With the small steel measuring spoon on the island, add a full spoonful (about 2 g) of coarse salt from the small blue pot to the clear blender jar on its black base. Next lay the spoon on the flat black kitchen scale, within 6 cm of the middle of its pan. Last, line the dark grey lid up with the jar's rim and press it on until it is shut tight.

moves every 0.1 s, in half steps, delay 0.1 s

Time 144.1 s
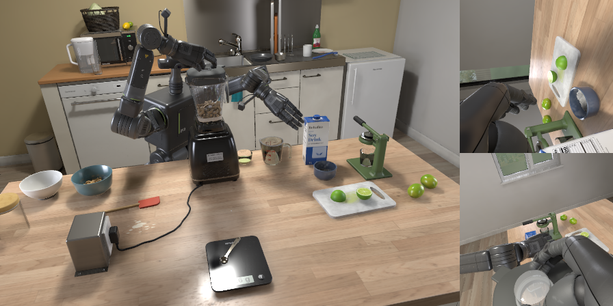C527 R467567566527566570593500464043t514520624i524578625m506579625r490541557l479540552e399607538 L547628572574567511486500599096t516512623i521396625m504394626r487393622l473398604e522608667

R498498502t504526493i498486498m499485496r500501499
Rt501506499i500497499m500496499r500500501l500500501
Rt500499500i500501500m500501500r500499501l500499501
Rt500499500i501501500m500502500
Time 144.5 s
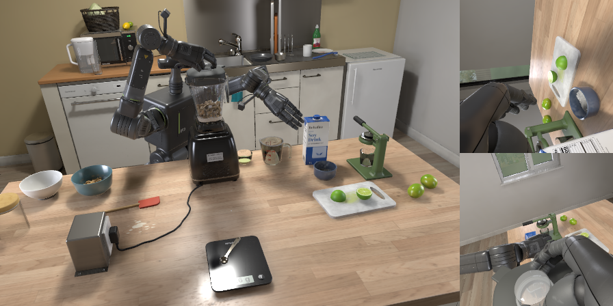C527 R467567566528565570593499464045t514519624i524579625m506580625r490541557l478541552e399608538 L547628572574567511486500599096t516512623i521396625m504394626r487393622l473398604e522608667

Rt500498500i500501500m500503500
Rt501498500i500502500m500503500
Rt501491500i500506500m500506500r500500502l501500501
Rt501487500i500512500m500511500r500499503l501499504
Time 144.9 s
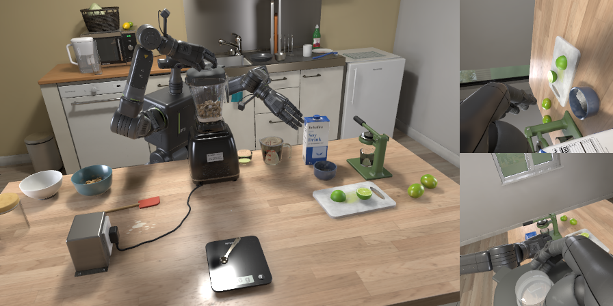C527 R467567566528565570593499464051t514517624i524581625m506583625r490540558l478540552e399608538 L547628572574567511486500599096t516512623i521396625m504394626r487393622l473398604e522608667

Ri500508500m500508500r500500505l500499503
Rt501495500i500503500m500503500r500500504
R499498504i500498500m500498500r500500502l500500502
Rm500497500r500500502
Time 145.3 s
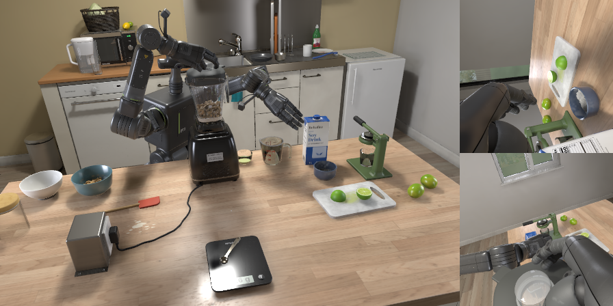C527 R467567566528565570593499464071t515505624i524590625m506591625r490540563l478539556e399608538 L547628572574567511486500599096t516512623i521396625m504394626r487393622l473398604e522608667

Rr500500502
Rr500500502l501500502
R498496502r500500502
R498486500l500500502
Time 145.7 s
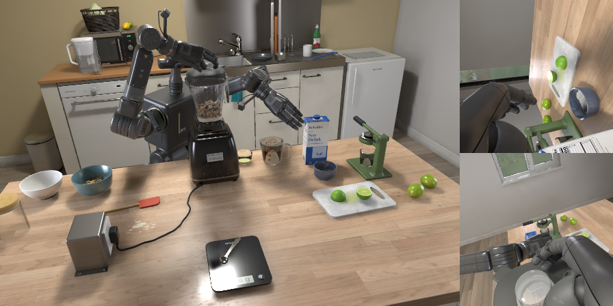C527 R467567566528565570593499464069t515505624i524589626m506589625r490540565l479539558e399608538 L547628572574567511486500599096t516512623i521396625m504394626r487393622l473398604e522608667

R495474497l500500501
R492462485
R485456468e502464518
R473460439
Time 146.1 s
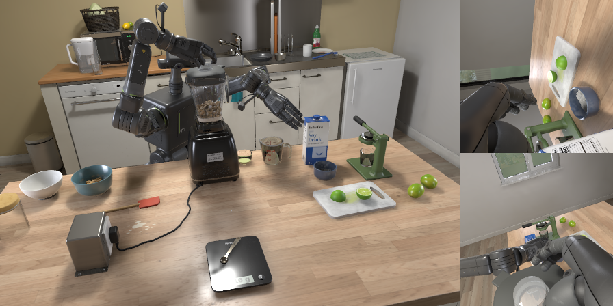C527 R466561563528565570593499464068t515505624i524589626m506589625r490540566l479539559e400604539 L547628572574567511486500599096t516512623i521396625m504394626r487393622l473398604e522608667

R464466418
R463472410
R469476424
R480484456
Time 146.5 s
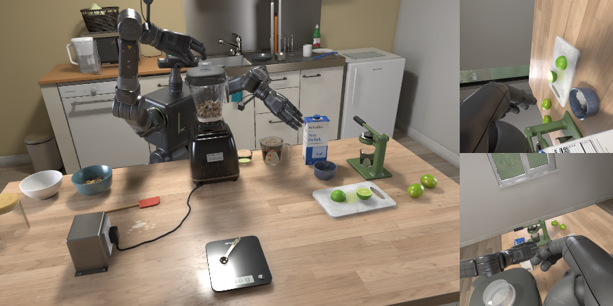C527 R458554544528565571593499464068t515505624i524589626m506589625r490540566l479539559e401595545 L547628571574567511486500599096t516512623i521396625m504394626r487393622l473398604e522608667

R490492483
R495496493
R495494491e499478518
R497496490500498502500e498470529
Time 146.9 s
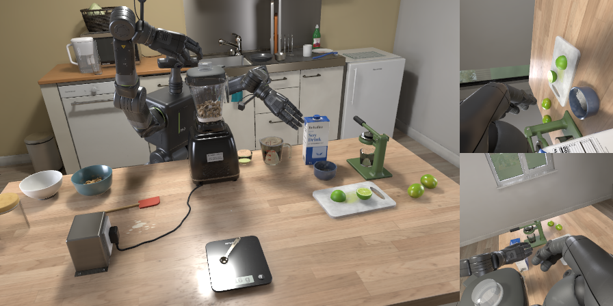C527 R456553539528565570593499464068t515505624i524589626m506589625r490540566l479539559e402589549 L547628572574567511486500599096t516512623i521396625m504394626r487393622l473398604e522608667

R499498492e502466532
R493492491500502498500e505466534
R489490495e503480522
R494494501
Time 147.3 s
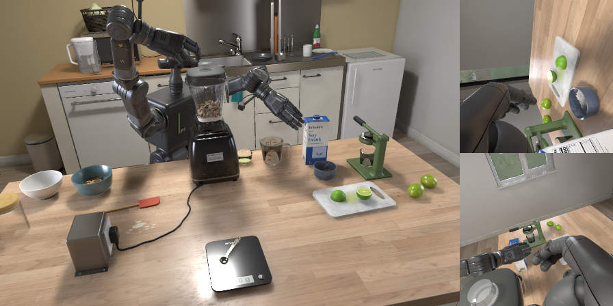C527 R455552536528565571593499464068t515505624i524589626m506589625r490540566l479539559e402581556 L547628572574567511486500599096t516512623i521396625m504394626r487393622l473398604e522609667

hold
hold
hold
hold
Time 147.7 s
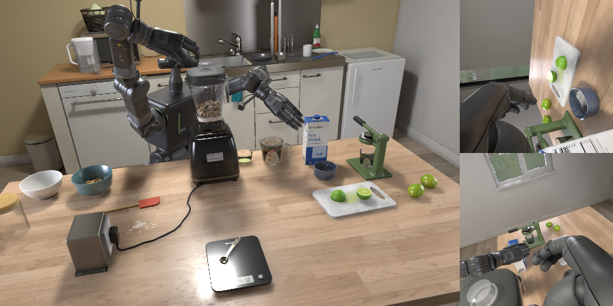C527 R455552536528565571593499464068t515505624i524589626m506589625r490540566l479539559e403580557 L547628572574567511486500599096t516512623i521396625m504394626r487393622l473398604e522609666

hold
hold
hold
hold
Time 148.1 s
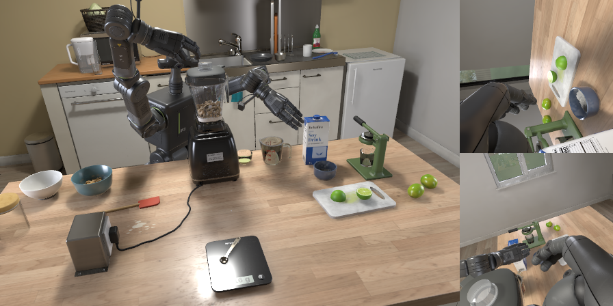C527 R455552536528565571593499464068t515505624i524589626m506589625r490540566l479539559e403580557 L547628572574567511486500599096t516512623i521396625m504394626r487393622l473398604e522608667

hold
hold
hold
hold
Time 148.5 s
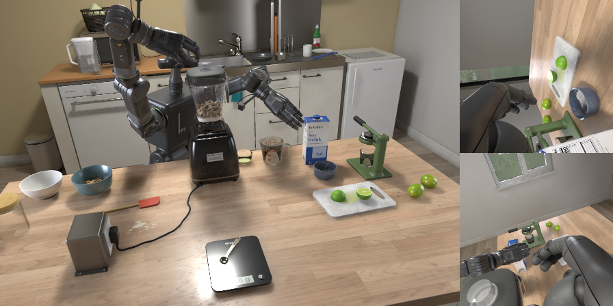C527 R455552536528565571593499464068t515505624i524589626m506589625r490540566l479539559e403580557 L547628572574567511486500599096t516512623i521396625m504394626r487393622l473398604e522608667

hold
hold
hold
hold
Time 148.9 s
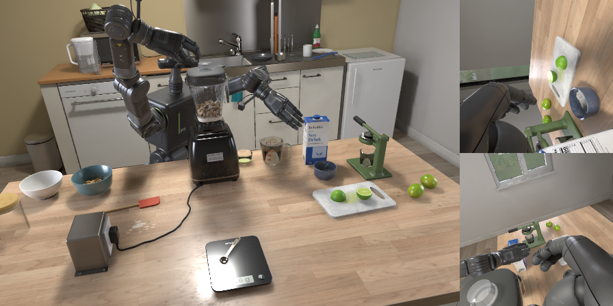C527 R455552536528565571593499464068t515505624i524589626m506589625r490540566l479539559e403580557 L547628572574567511486500599096t516512623i521396625m504394626r487393622l473398604e522608667

done
